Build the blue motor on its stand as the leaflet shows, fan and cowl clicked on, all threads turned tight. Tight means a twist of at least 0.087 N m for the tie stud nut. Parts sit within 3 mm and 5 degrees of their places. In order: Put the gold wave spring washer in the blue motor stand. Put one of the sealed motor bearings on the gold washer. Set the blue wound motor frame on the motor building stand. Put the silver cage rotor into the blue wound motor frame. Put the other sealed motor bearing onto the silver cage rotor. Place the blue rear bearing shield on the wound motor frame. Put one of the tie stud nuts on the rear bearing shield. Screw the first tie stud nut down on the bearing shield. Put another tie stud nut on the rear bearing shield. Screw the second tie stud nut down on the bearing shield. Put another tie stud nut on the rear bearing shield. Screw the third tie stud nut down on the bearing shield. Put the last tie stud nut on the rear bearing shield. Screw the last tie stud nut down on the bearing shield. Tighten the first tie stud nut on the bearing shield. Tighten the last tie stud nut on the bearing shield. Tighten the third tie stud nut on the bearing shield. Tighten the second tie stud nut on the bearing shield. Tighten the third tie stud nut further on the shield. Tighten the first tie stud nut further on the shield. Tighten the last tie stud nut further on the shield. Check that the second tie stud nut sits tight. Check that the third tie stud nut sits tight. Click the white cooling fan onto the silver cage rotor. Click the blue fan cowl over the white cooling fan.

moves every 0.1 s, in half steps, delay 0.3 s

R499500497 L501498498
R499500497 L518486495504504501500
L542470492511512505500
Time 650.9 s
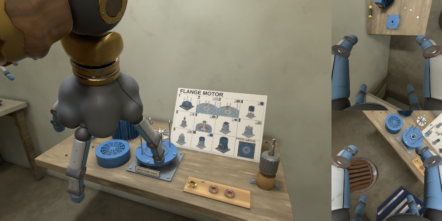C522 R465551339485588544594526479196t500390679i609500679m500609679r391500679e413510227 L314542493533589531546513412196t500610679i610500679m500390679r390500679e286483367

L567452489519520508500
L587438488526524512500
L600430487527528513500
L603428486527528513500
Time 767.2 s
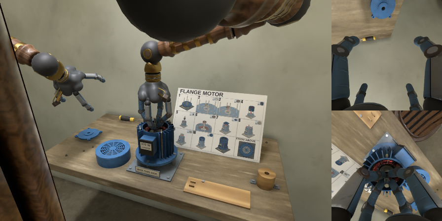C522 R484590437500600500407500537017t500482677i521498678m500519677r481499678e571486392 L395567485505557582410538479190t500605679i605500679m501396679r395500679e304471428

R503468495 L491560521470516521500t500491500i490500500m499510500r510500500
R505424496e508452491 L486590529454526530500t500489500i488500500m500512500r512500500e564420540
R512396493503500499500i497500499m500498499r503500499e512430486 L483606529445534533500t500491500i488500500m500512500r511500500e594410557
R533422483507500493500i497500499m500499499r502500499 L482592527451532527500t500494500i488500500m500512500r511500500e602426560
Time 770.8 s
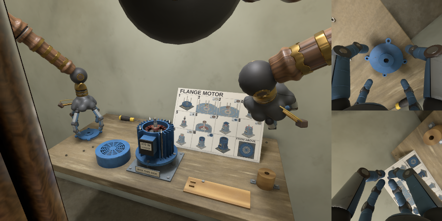C522 R585567406554557562417527548019t500481679i519500678m500519678r480500678e608466304 L387624501499600500406499534136t500578679i577500679m500423679r423500679e334477453

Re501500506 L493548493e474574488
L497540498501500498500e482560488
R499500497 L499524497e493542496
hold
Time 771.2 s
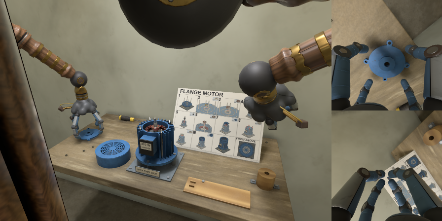C522 R585567406554557562417527548019t500481679i519500678m500519678r480500678e608466304 L386630500500600499406500533136t500578679i577500679m500423679r423500679e332484452

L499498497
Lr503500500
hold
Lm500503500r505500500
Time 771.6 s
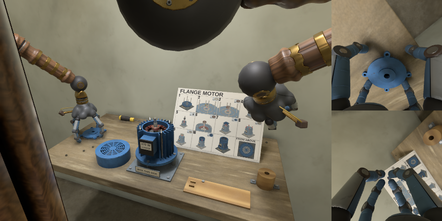C522 R585567406554557562417527548019t500481679i519500678m500519678r480500678e608466304 L386634501501600500406501533138t500578679i577500679m500421679r420500679e329492450

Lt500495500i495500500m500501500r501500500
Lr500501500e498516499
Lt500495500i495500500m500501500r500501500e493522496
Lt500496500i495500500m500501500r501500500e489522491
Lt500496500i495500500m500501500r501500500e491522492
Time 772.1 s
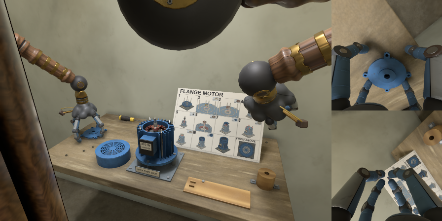C522 R585567406554557562417527548019t500481679i519500678m500519678r480500678e608466304 L386634501501600500406501533136t500575679i575500679m500420679r418500679e329492450

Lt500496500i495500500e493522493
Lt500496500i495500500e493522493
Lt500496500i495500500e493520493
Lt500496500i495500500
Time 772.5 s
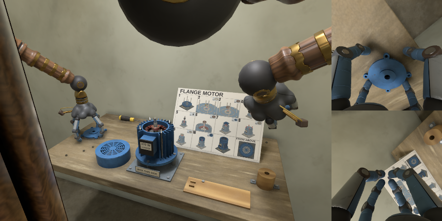C522 R585567406554557562417527548019t500481679i519500678m500519678r480500678e608465304 L386634500501600500406501533131t500570679i570500679m500419679r416501678e326495448

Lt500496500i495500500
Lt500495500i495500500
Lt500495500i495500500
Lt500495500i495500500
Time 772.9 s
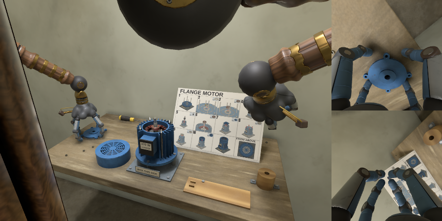C522 R585567406554557562417527548019t500481679i519500678m500519678r480500678e608466304 L386634500501600500406501533126t500565679i564500679m500419679r416501678e324499446

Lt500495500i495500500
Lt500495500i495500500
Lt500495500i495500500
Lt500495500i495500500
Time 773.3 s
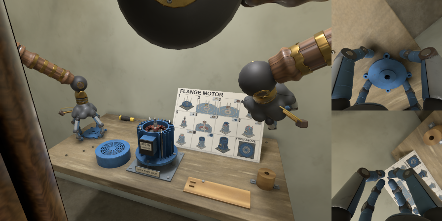C522 R585567406554557562417527548019t500481679i519500678m500519678r480500678e608466304 L386634500501600500406501533120t500559679i558500679m500419679r416501678e324499446

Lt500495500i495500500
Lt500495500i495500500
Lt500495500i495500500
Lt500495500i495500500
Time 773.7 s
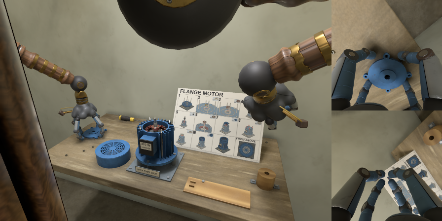C522 R585567406554557562417527548019t500481679i519500678m500519678r480500678e608466304 L386634500501600500406501533114t500553679i552500679m500419679r416501678e324499446

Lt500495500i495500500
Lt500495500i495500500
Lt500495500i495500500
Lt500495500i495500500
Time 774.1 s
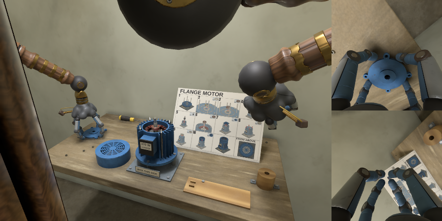C522 R585567406554557562417527548019t500481679i519500678m500519678r480500678e608466304 L386634501501600500406501533107t500546679i547500679m500419679r416501678e324499446

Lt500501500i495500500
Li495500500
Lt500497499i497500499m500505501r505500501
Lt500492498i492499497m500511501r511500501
